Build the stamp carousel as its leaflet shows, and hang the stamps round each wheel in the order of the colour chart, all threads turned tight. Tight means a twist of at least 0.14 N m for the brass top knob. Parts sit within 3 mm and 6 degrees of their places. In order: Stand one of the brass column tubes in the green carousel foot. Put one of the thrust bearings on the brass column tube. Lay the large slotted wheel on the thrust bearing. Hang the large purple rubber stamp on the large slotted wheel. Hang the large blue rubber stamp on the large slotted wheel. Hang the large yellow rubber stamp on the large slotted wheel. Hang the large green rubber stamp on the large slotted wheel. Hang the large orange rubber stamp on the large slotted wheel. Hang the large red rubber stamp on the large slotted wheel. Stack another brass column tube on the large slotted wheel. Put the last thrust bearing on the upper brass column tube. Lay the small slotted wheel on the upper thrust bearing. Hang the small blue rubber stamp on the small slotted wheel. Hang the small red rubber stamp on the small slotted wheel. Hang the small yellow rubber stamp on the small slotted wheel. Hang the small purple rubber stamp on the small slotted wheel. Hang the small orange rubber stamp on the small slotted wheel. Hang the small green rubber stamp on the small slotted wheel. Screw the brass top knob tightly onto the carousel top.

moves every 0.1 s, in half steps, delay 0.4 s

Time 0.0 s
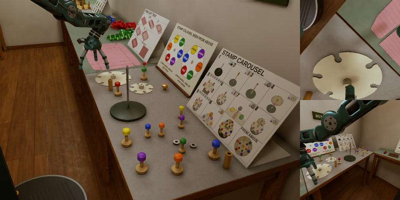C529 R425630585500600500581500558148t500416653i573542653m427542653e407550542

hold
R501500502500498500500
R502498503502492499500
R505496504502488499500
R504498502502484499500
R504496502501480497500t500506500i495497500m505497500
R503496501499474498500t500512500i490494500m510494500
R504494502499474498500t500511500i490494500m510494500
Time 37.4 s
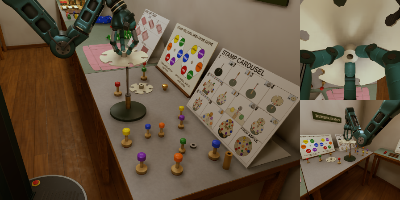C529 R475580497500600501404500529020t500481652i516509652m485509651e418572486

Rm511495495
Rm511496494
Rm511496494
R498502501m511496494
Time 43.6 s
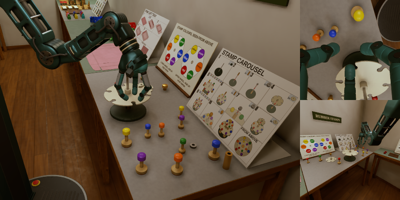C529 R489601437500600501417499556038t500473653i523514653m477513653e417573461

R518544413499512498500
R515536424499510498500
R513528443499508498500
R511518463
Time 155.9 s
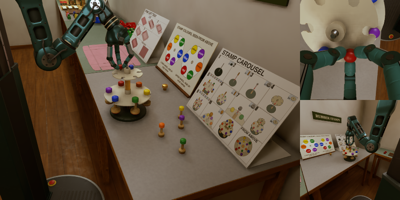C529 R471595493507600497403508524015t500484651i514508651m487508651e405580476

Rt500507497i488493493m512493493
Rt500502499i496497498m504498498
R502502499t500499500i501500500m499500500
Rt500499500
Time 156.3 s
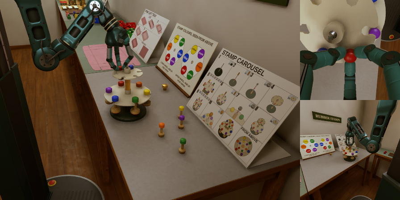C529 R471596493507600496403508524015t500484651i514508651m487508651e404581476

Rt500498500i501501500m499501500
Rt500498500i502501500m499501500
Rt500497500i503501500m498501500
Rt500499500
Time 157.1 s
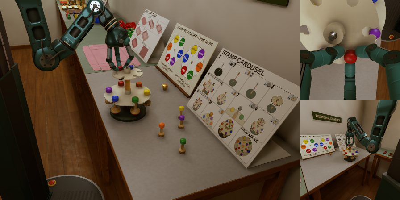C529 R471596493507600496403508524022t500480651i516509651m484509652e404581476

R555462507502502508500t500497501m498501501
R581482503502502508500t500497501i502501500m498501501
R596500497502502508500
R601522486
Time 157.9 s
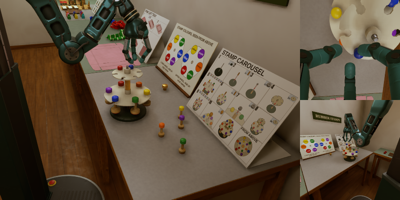C529 R490588493500600499403500526029t500477652i520512652m480511652e426576483

R583570464
R582572465501498497500
R577572466
R571566467
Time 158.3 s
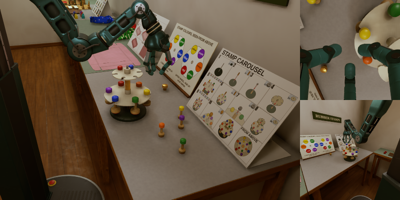C529 R510599487498600500403498525031t500476652i520512652m479512652e436572481

R562558470
R546546480
R531532486
R515516494
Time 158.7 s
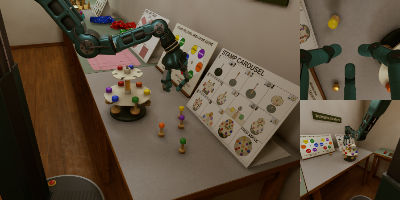C529 R527613479498600500403498525031t500476652i520512652m479512652e445568478

hold
hold
R501514502
R503528501
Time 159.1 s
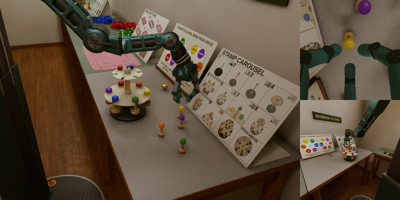C529 R536622475498600500403498524031t500476652i520512652m479512652e453562476

R503536501
R500536500t500502500i499499500m502499500
R498528501t500508500i494496500m504498500
R498518501t500507500i497498500m504498500
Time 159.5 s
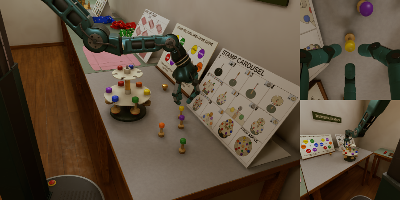C529 R536624475499600500403499524031t500476652i520512652m479512652e454561476

R500508500i497498500m504497500
Rt500503500i497498500m504497500
Rm504498500
Rt500501500i499500500m502499499
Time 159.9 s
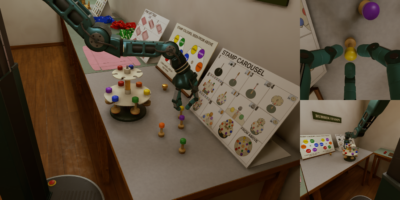C529 R536631475499600500403499524024t500481652i517510652m482511653e455561476

R500496500t500503498i496497497m505497497
R497480502t500507496i491495495m509495494
R492460502500498500500t500508496i490494494m510494494
R479444508500496500500t500507497i491495495
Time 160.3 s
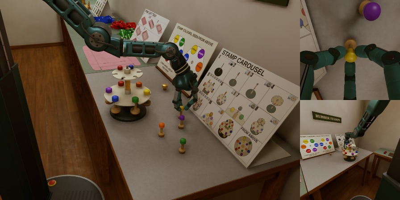C529 R536631475499600500403499524018t500484653i515509653m485509653e455560476

R463434515500496500500
R446432523500496500500m509495496
R436430526501496502500
R433432528499494503500
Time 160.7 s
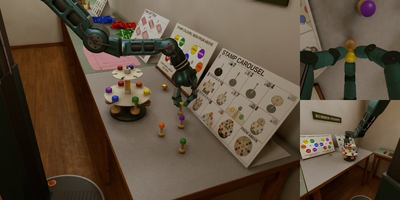C529 R535626475499600500403499524015t500485651i514508651m486508651e453562476

R431436529
R429438529501496502500
R427442530501496502500
R430450528499496503500
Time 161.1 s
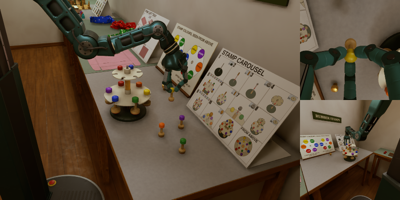C529 R523611480500600500402500521015t500485652i514508651m486508652e444568477

R437460523499496503500
R452472517
R465484512
R482494506
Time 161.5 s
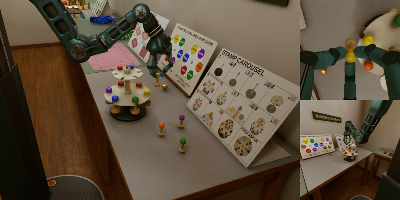C529 R508598486500600500402500517015t500485652i514508651m486508652e435573479

hold
hold
hold
R490502499499500498500t500510495i487492493m514492492
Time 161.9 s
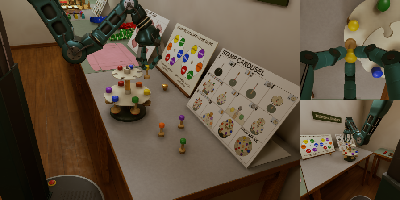C529 R499592490500600500401500516015t500485652i514508651m486508652e431575481

R479502496498500497500t500512494i485491491m516491491
R473502493
R473500493i485491491
R474502492
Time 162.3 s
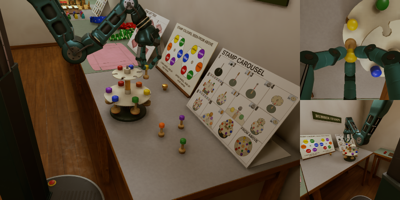C529 R498593490499600500401499516015t500485651i514508651m486508652e430575481

R478506494
R488514495
R495522499
R500516500
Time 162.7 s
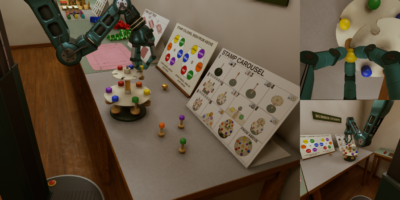C529 R493593488501600499401501516015t500485651i514508651m486508652e426576480

hold
hold
Rt500506497i492495496m508496496
Rt500499500i499500500m501500500
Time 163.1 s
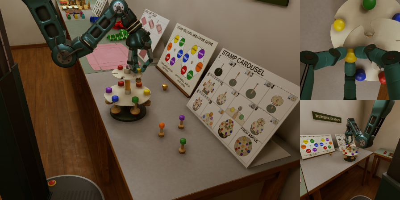C529 R491596488501600499401501516014t500485651i514508651m486508651e421578479

Ri501500500m499500500
Rt500499500i501501500m499501500
Rt500498500i502501500m498501500
Rt500498500i502501500m497502500
R500502500t500497500i503502500
Rt500498500m497502501
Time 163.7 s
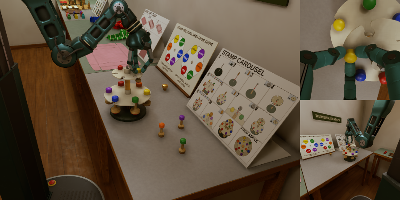C529 R491596488501600499401501516018t500484652i516509651m485508652e421578479

Rm497502501
Rm497502501
R500490500i502501501
R502472499
R515462494500502500500t500497500i502501501m497501501
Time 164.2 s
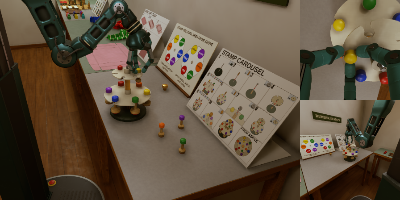C529 R491596488501600499401501516022t500480652i517510651m484509651e421578479

R531466486501506502500
R548486476503508501500t500497501
R561514466503510501500
R568536455501510502500
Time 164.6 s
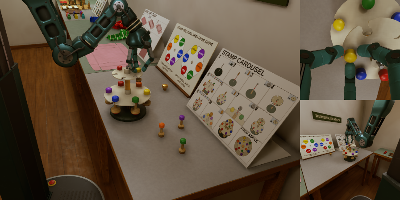C529 R491593488501600499401501516026t500480652i519511651m481511652e423577479

R573552450500508500500t500499500i501500501
R573562447499506498500
R572566445499506498500
R571568446499506498500
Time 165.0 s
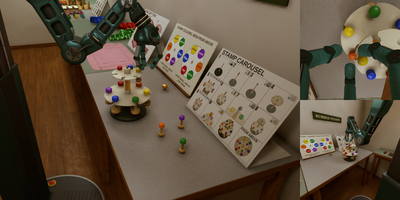C529 R500591483500600501402500521030t500477652i520512652m479512652e432574478

R572568448499506498500
R568566450499506498500
R561560454499506498500
R550550463
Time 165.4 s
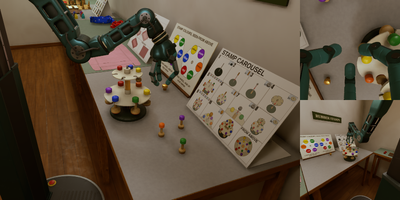C529 R513601473499600501403498526032t500476652i521512653m479512652e439571474

R536536471498504497500
R520522483
R509508495
hold
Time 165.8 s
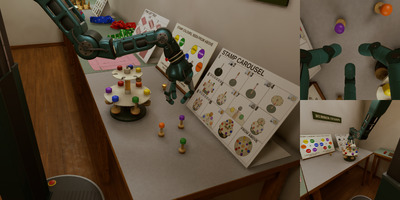C529 R529617461498600501405498531032t500476652i521512653m479512652e448565470

hold
hold
R500514500
R498528501
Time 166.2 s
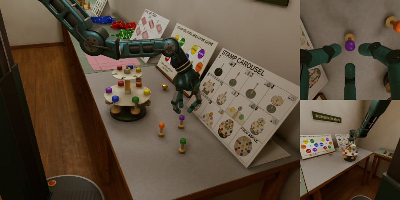C529 R535622457499600500406499533032t500476652i521512653m479512652e453562469

R498536501
R498536501t500503500i497498500m502499500
R500528500t500505500i495497500m504498500
R500518500t500505500m504497500
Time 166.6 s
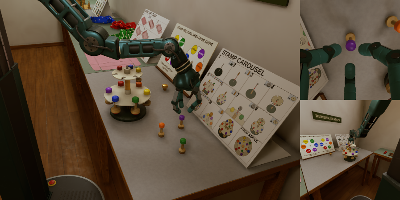C529 R535623457499600500405499533032t500476652i521512653m479512652e453562469

Rt500505500i495497500m504497500
R500502500t500505500i496497500m504497500
Rt500501499i498499499m502499499
Rt500504498i494496497m506497497
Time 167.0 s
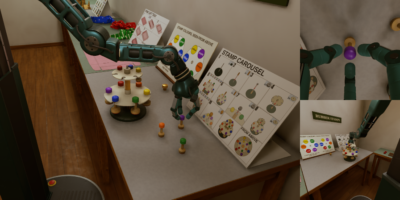C529 R534630457499600500405499533027t500478652i519511653m481511653e453562469

R500496500t500507497i490494495m510494495
R498480501t500508497i489494494m510494495
R492458502
R475442508
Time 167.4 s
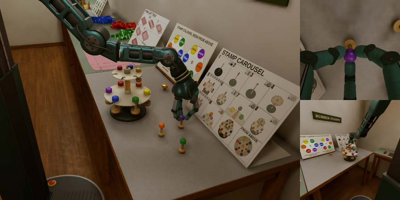C529 R534631457499600500405499533018t500483653i515509653m485509653e454561469

R454434513
R440430520
R430430523
R425434523
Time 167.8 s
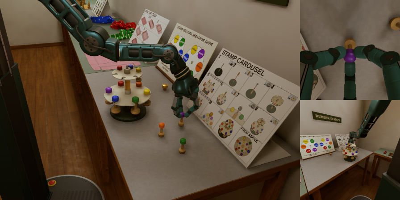C529 R534627457499600500405500533015t500484652i513508652m486508652e452563469

R424438524
R422440525
R420442526
R425450526
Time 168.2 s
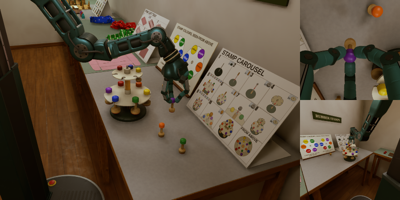C529 R522612461500600500405500533015t500484652i513508652m486508652e441570471

R433460524
R448474519
R463486513
R481494507
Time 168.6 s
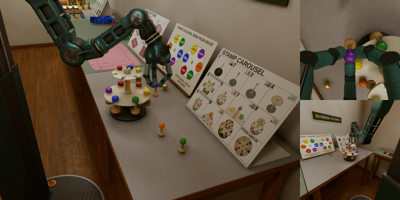C529 R506599466500600500405500533015t500484652i513508652m486508652e432574473

R494498501501500502500
R500500500
hold
R499500503m510494495
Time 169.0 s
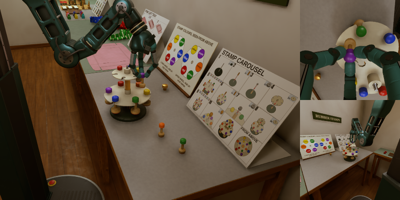C529 R494593470500600500405500533015t500484652i513508652m486508652e426576475

R493500509t500508496m511493494
R489500516499500498500
R483502519
R480502521t500508496i489493494m511493494
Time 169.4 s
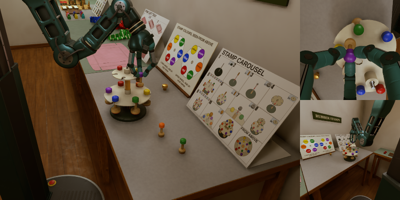C529 R493593471499600500405499533015t500484652i513508652m486508652e426577475

R481502518t500509496m512492494
R483504515i488493493m512492493
R488508507500506500500m512492493
R493510500500512500500
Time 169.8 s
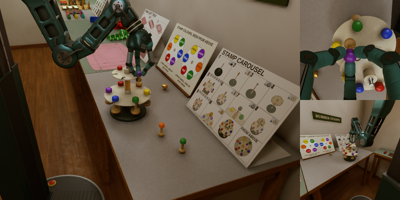C529 R491593474500600500405500533015t500484652i513508652m486508652e424577476

R497506495500516500500
R496502493500520500500
R494500494500522500500
R492500495500520500500
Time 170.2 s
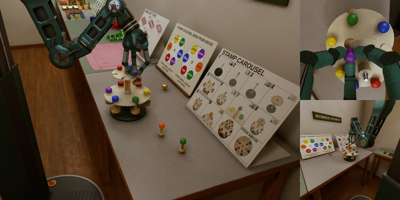C529 R487594477500600499406500534015t500484652i513508652m486508652e420578476

R493500497500518500500
R493500497500514500500
R496506498500508500500
R498512501
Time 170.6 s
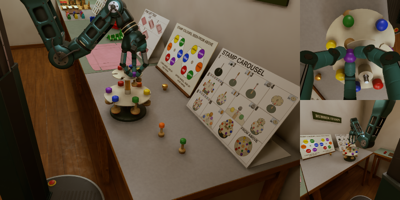C529 R486594475500600500412500547015t500484652i513508652m486508652e420578477

hold
hold
hold
Rt500507496i491494495m510494495
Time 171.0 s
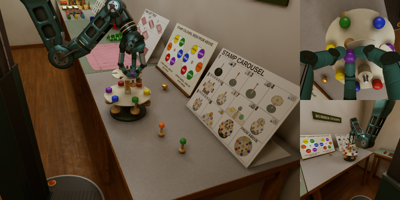C529 R485595475501600500417501556015t500484652i513508652m486508652e419578477

Rt500502499i497498499m503498499
Rt500499500i501500500m499500500
Rt500499500m499501500
Rt500498500i502501500m499501500
Rt500498500i502501500m498501500
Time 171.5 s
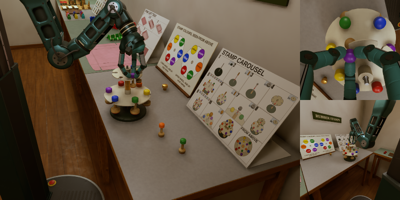C529 R485596475501600499417501556015t500484652i513508652m486508652e419578477

Rt500497500i503502500m496502500
Ri503502500
Ri503502500m496502501
Ri503502500m496502501
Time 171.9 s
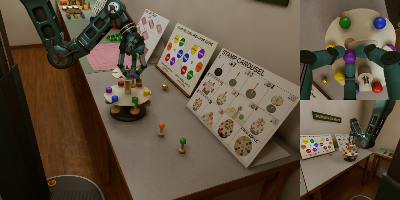C529 R485596475501600500417501556019t500482652i515509652m485509652e419578477

R500498500
R502484499i501501500
R505468497t500498500i501501501m496502501
R515466491500502500500i501501501m499501501
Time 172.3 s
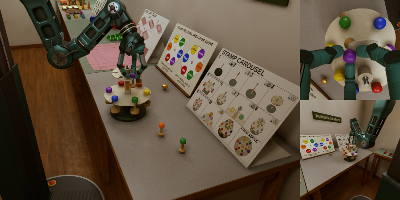C529 R485596475500600500417501556024t500479652i517510651m483510651e419578477

R526476482t500498501
R539498468501502502500
R548518455t500499500
R552538446t500499500
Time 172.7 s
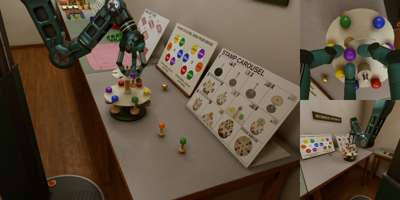C529 R485593475501600500417501556028t500479652i519511652m479512652e421578477

R552552443i501500500
R548564444
R546568445
R544570446499498498500
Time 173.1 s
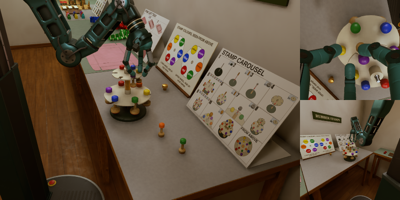C529 R493592468499600500418499557031t500477653i520512652m479512653e428576475

R544570448
R540566453
R534558459
R525544471
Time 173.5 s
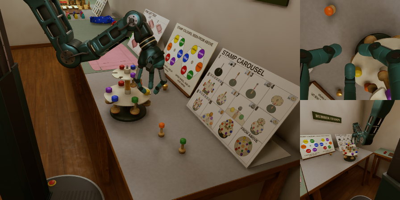C529 R503604456499600500418499557032t500476652i521512652m479512653e431575471

R517530481
R508514490
hold
R500500500
